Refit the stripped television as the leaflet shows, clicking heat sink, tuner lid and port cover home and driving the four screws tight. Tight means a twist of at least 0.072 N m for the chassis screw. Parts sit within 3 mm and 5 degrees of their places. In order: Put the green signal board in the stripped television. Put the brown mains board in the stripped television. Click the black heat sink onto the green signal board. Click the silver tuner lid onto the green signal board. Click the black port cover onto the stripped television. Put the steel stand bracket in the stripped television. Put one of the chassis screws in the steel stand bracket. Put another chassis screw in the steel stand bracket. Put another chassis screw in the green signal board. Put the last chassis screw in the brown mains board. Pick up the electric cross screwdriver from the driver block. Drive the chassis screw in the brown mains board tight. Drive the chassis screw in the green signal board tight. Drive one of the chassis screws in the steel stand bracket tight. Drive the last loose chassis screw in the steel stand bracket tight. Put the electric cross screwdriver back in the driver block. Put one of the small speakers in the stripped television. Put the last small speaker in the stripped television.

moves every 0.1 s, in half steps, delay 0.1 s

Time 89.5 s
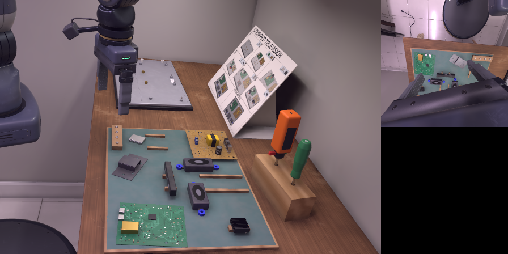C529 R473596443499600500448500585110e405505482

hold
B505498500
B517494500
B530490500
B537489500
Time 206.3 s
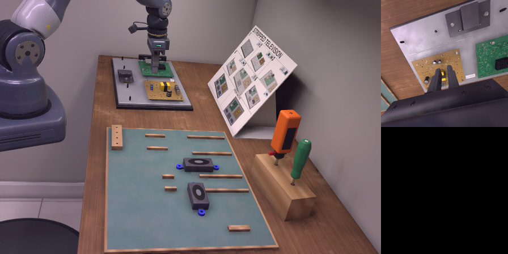C529 R492631582505600502476500597016e441520535

R570462397501498492540
R570464395501498492540
R570466397501498492534
R572466395501498490500
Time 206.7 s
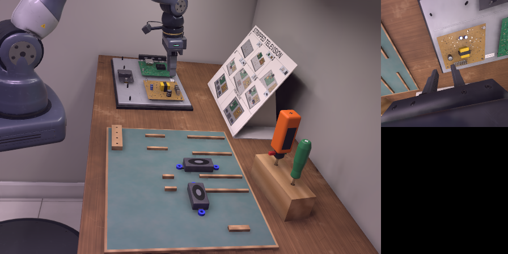C529 R506624563509600503474499597041e443515523

R572466393501498490500
R570464395501498492500
R568466397501498492500
R570466395501498490500
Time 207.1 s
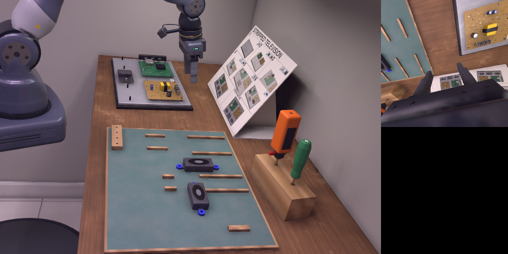C529 R522616541515599505472499596062e445514512

R572464397501498490500
R572464397501498492500
R570466397501498492500
R567466399501498492500
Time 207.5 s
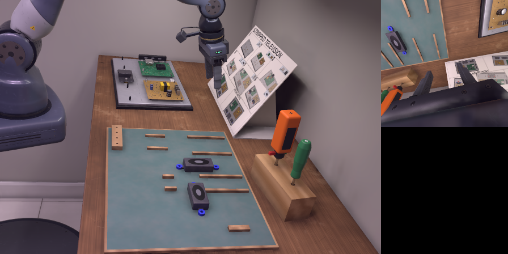C529 R540608515522597508470499596062e450516503

R567466399501498492500
R570466397501498490500
R570466397503498490500
R570466397503498490500
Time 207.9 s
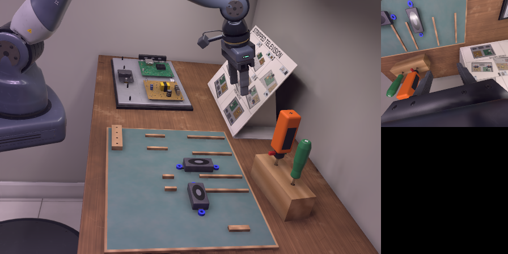C529 R554601495527596510469499595062e458521493

R569468399501498492500
R567474401501498492500
R554494417501498492500
R541512437501500492500
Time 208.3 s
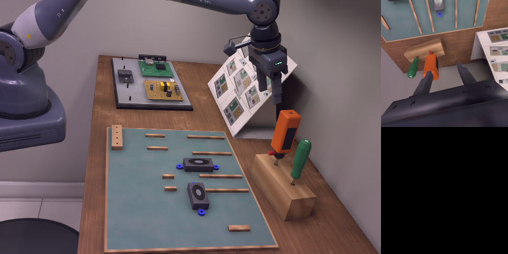C529 R569596474532594512467499594062e468533483

R525520465
R508518487
hold
hold
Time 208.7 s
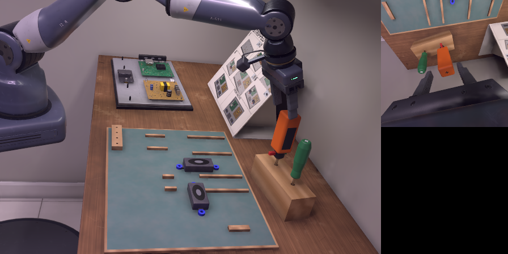C529 R574600467534593513467499594062e472537480

R498498502
hold
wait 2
R498498502
R495498503
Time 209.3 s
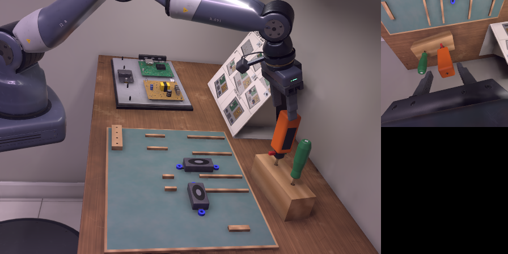C529 R574600467535593512467500594062e471537480

hold
hold
hold
R504512503
R509528505
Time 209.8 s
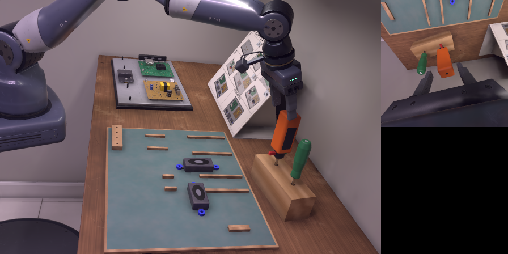C529 R574601468535593512467500594062e472537480

R515546506
R521556507
R521562509500498500500
R519556509
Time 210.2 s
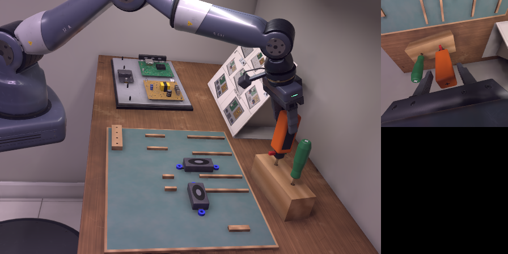C529 R579615470534593513466499594062e477544480

R513542506
R510526503
R502510502
R498502502
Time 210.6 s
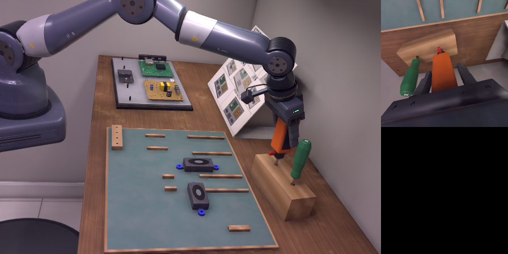C529 R581620470534593513466499594062e479549480

hold
R498498500
R498498500500500500460
R498498500500500500460
R498498500500500500460
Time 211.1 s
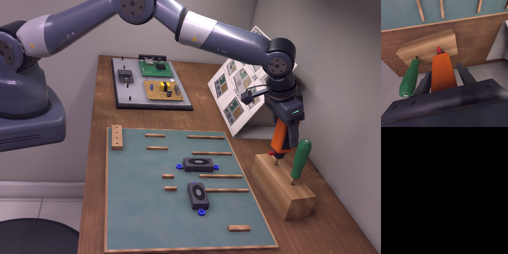C529 R581620470534593513466499594053e479549480

R498498500500500500460
R498498500500500500490
R498498500500500500490
R498498500500500500490
hold
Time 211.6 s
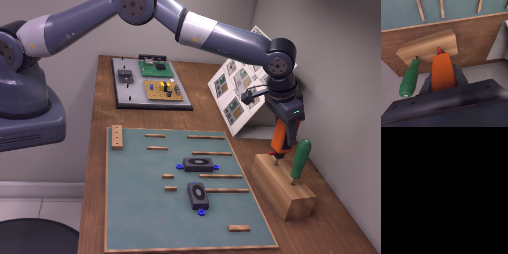C529 R581620470534593513466499594042e480549480

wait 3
R496490501
R496476501
R498446502
R498418500
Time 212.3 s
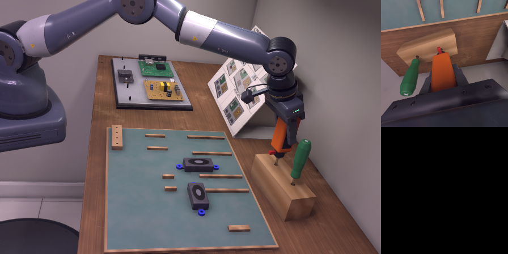C529 R581617470534593513466499594042e479548481

R496386499
R493370505
R475392531500494500500
R455422558500490500500
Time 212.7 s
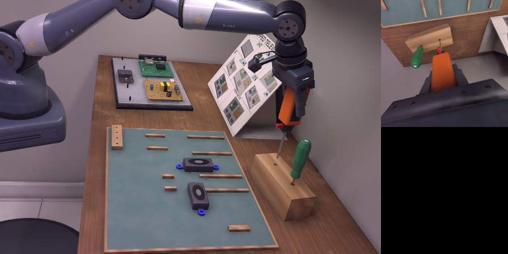C529 R580593471534593513466499594042e476543482

R435454584500486498500
R423482602500482498500
R418502607500482500500
R417510609500482502500
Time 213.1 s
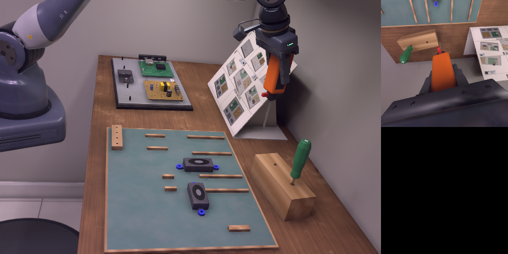C529 R566586491533593517455500589042e460523492

R416514607500482502500
R418516607500482500500
R418514607502482500500
R418514607502480502500
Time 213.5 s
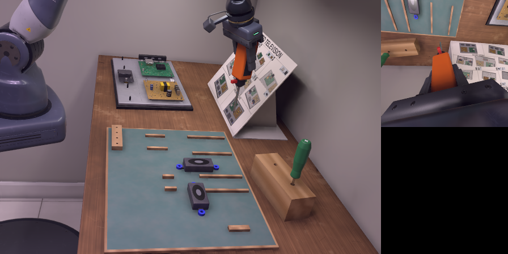C529 R548590514531593521444500583042e446513500

R418514607500480502500
R418516607500482500500
R418514605502482500500
R418514605502480500500
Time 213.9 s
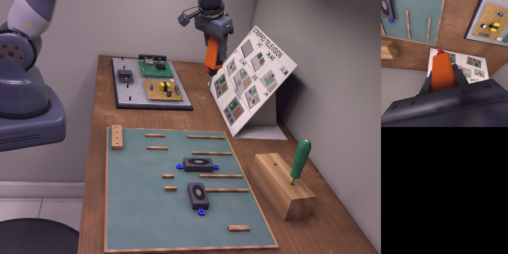C529 R529594538527593525432500574042e435509507

R420514604500482500500
R420514606500482500500
R418516607500482500500
R420514604502482502500
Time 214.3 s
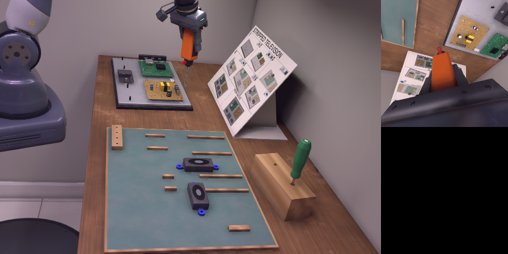C529 R511598562524593528423500563042e428507512

R420514606502480502500
R420516606500480500500
R420516606500482500500
R423516602502482500500
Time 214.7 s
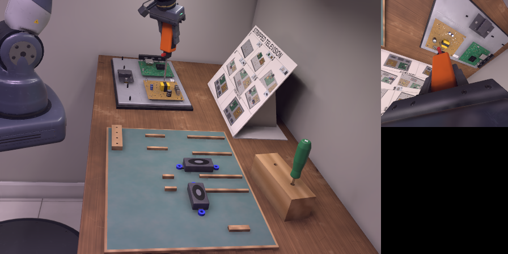C529 R493602585519593531414500551042e425507520

R437522584502486500500
R453530562502490500500
R474526537502494500500
R490518513
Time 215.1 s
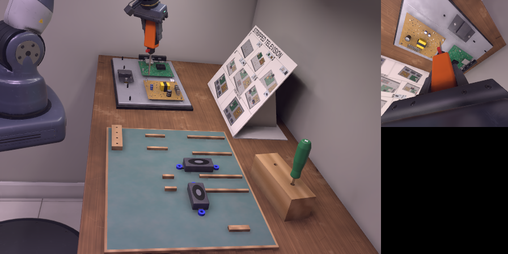C529 R480608602516593533410500543042e425510527

hold
R501498496500500500500
hold
hold
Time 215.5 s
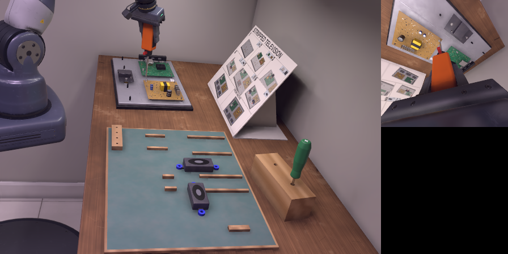C529 R480610603516593533410500543042e426510527

R500498498
hold
R503498496
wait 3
R501502496
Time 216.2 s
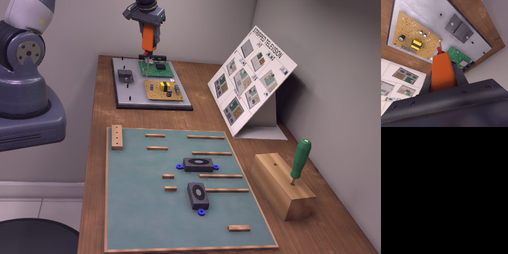C529 R480610603516593533410500543042e426510528

R501508496
R501514496
R499516496
R498512498
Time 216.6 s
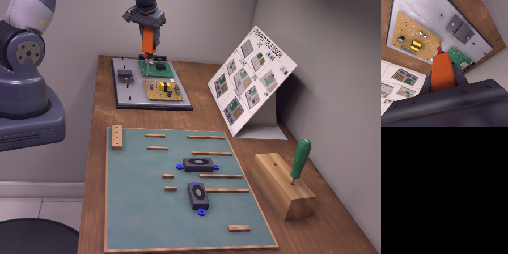C529 R480612602515593534410500543042e427510528

hold
R500514498
hold
hold
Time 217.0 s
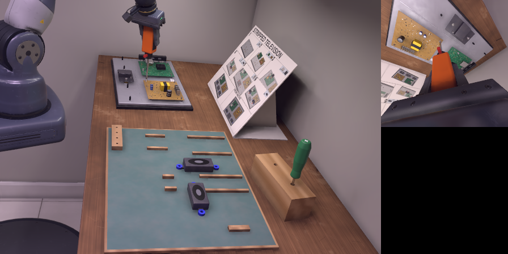C529 R480612602516593534410500543042e427511528

hold
R500514498
hold
R500514498
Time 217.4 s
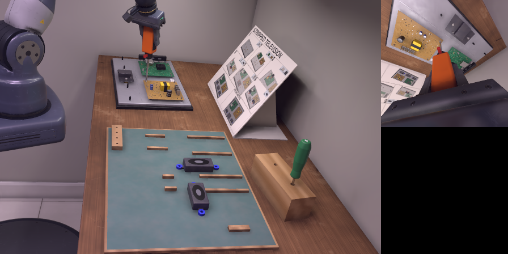C529 R480612602516593534410500543042e427511528

hold
R500514498
hold
R500514498
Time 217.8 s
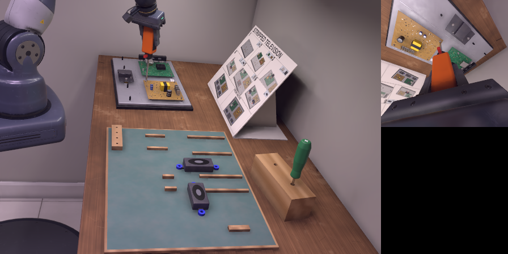C529 R480613602515593534410500543042e427511528

hold
R500514498
hold
R498514498
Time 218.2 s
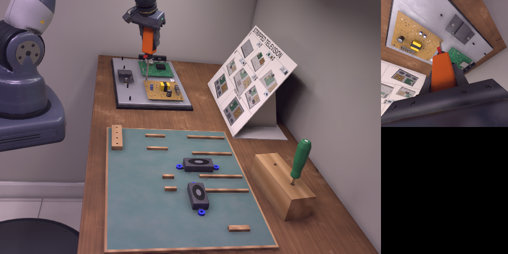C529 R480613602515593534410500543042e427511529

R500516498
hold
hold
hold
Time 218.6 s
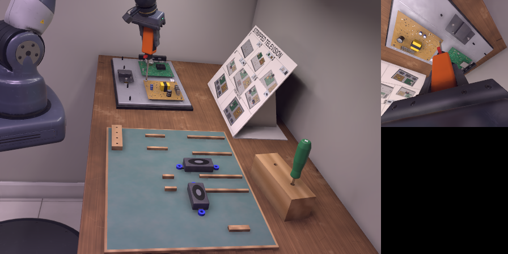C529 R480613602515593534410500543042e427511529

hold
hold
R498516498
hold
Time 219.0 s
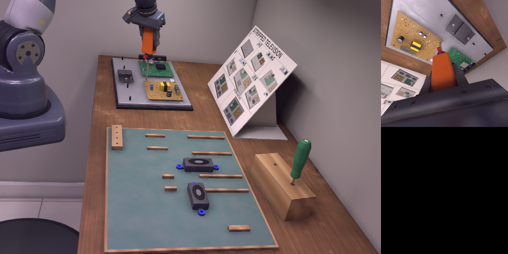C529 R480613602516593534410500543042e427511529

R500514498
hold
hold
hold
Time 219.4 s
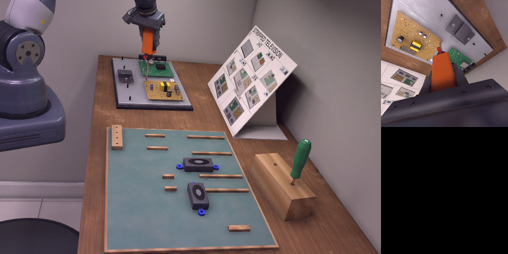C529 R480613602515593534409500542042e427511529

hold
hold
hold
hold
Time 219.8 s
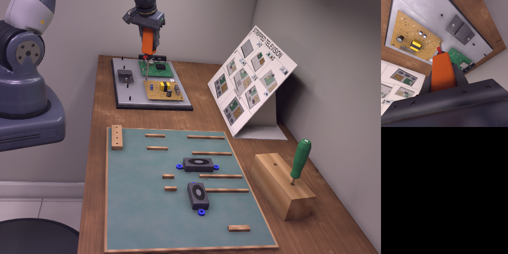C529 R480613602515593534409500541042e427511529

hold
hold
hold
R501506496500498502500
R500500498500494500500
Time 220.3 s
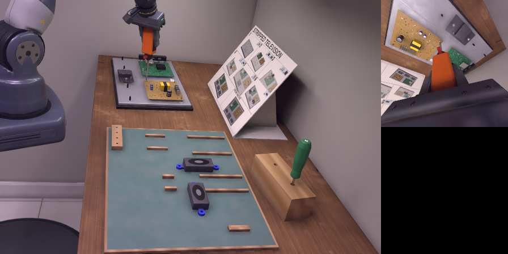C529 R480613602515593534409500540042e427511529

R498492498
R498482500498498500500
R496478514
R491482535500502500500
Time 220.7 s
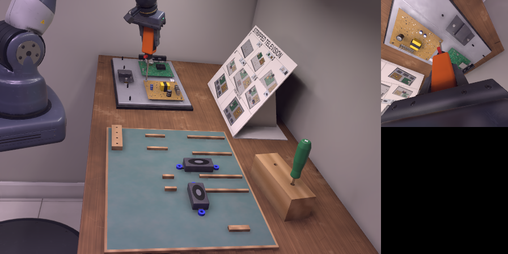C529 R480611603514593534407500538042e427511529

R485482560
R483478578502504500500
R482482582502504500500
R483490574500504500500
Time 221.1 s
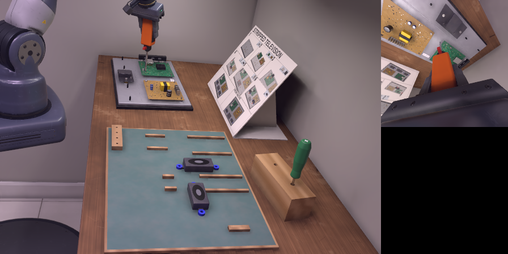C529 R477608618515593533408500540042e427514537

R486504553
R492516529
R497512510
hold
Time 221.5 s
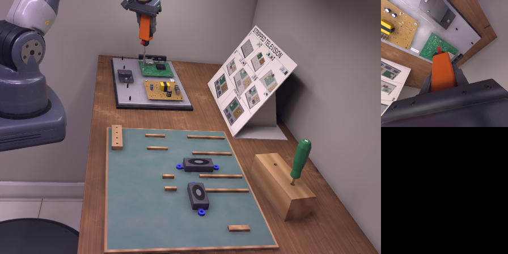C529 R475610628515593533409500542042e428518543

hold
hold
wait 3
R499494496
hold
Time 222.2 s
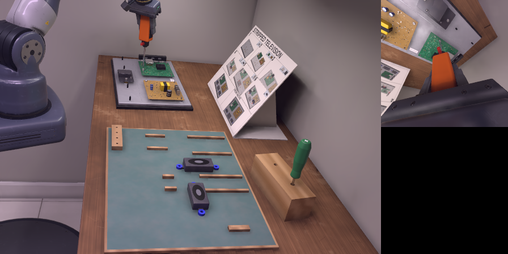C529 R475610628515593533409500542042e428518543

R501496496
hold
hold
R500502498
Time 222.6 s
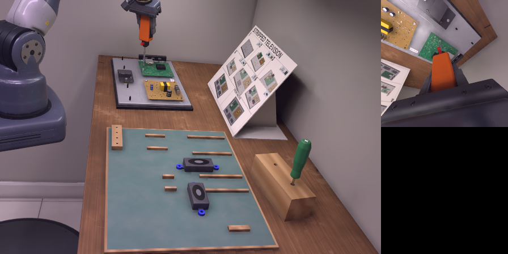C529 R475610628515593533409500542042e428518543

R500508498
R500516498
R501518496
R499514496
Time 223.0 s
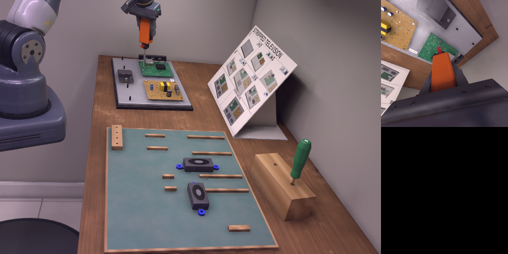C529 R475612628515593533409500541042e429518544

hold
hold
hold
hold
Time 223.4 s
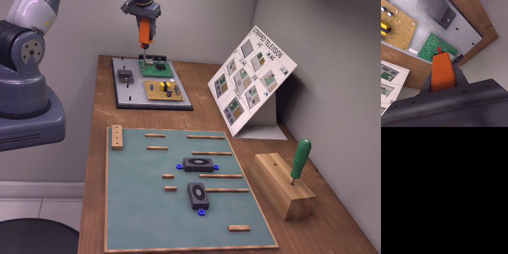C529 R475612628515593533409500541042e428518544

R500516498
hold
hold
hold
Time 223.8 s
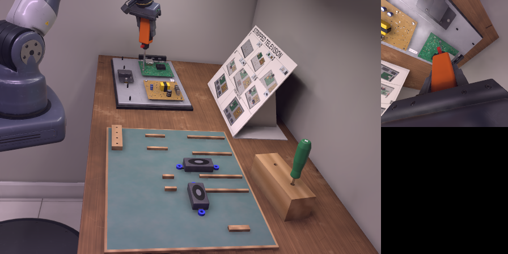C529 R475612628515593533409500541042e429519544

hold
R501516496
hold
hold
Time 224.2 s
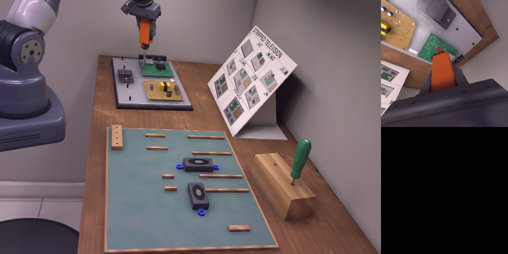C529 R475613628515593534409500541042e429519544

hold
hold
R500516498
hold
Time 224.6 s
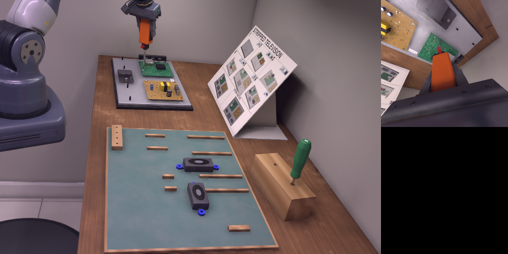C529 R475613628515593533409500541042e429519544

hold
hold
R499516496
hold
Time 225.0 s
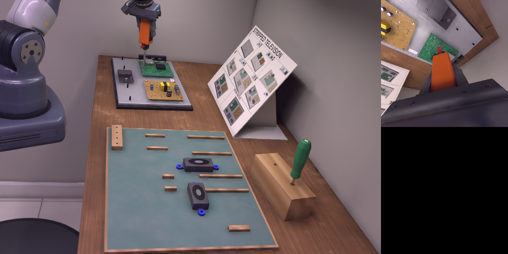C529 R475613628515593533409500541042e429519544

R500516498
R500516498
hold
hold
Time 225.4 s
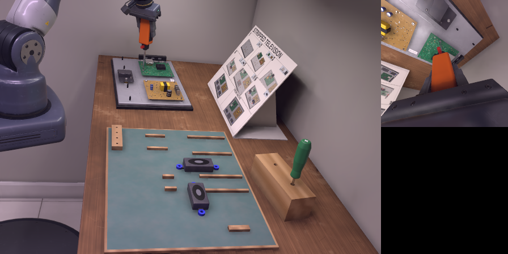C529 R475613628515593533409500541042e429519544

hold
hold
hold
hold
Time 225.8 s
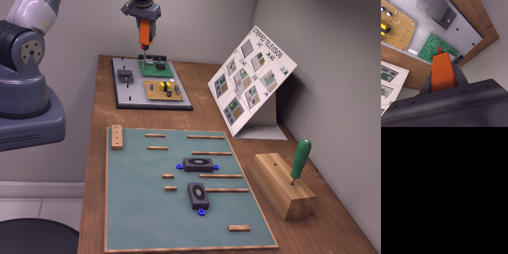C529 R475613628515593533409500541042e429519544

R501514496500502500500
hold
hold
hold
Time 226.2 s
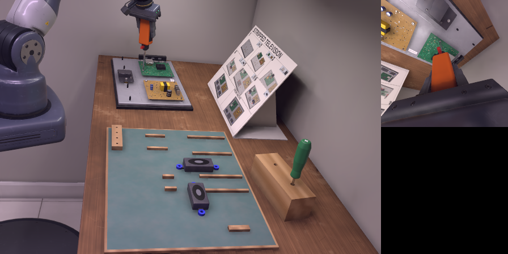C529 R475613628515593534409500541042e429519544

hold
hold
hold
hold
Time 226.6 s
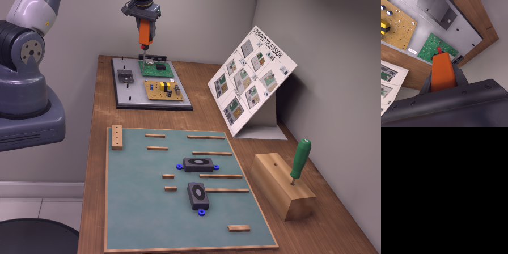C529 R475613628515593534408500540042e429519544

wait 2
R500506498500500500500
R500498498500494500500
R500490498
R497480495
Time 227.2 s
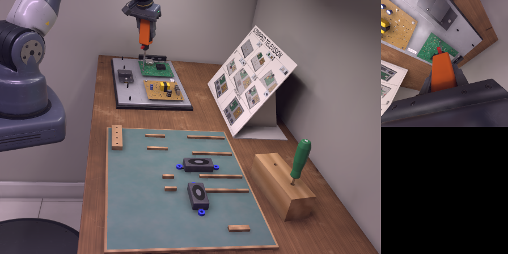C529 R475613628513593534407500538042e429519544

R487472490
R470476482500502500500
R446484470500504500500
R429496463500504500500
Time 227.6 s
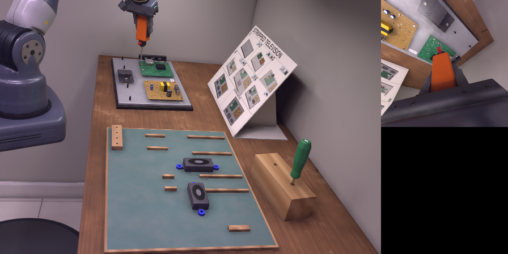C529 R468609625514593534408500539042e424515539

R434500464500504500500
R451500473
R472500484
hold
